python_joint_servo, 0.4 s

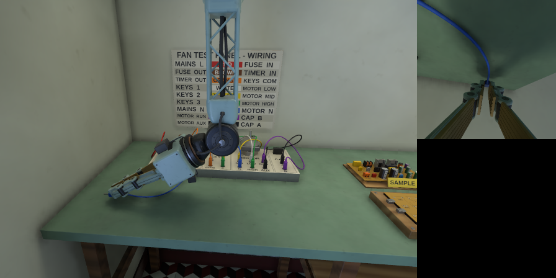R joints 58 67 116 121 61 -3, 661 -528 43, 86 3 -51, -4 100 -1, 11. Torso joints 241. Base. Camera 361 2 416, 8 -93 -36, -100 -8 1
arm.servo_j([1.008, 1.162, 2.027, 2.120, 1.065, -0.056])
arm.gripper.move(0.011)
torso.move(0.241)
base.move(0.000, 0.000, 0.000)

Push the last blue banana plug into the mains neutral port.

arm.servo_j([1.024, 0.959, 2.138, 2.098, 0.888, -0.206])
arm.gripper.move(0.000)
